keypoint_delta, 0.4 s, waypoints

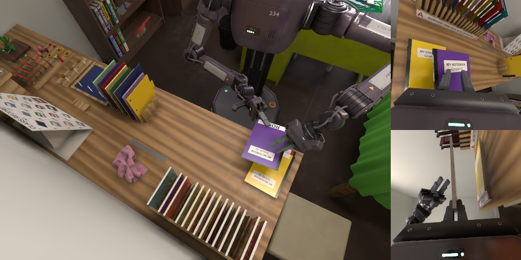R 246 862 427, 32 -14 -94, 4 99 -14, 7. L 251 799 299, -71 68 -18, -64 -53 55, 24. Base. Camera 950, -7 90 43, 100 8 0

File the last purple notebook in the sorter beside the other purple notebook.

R402485520515458523517442517 L458426488490483545478493543 B500500500
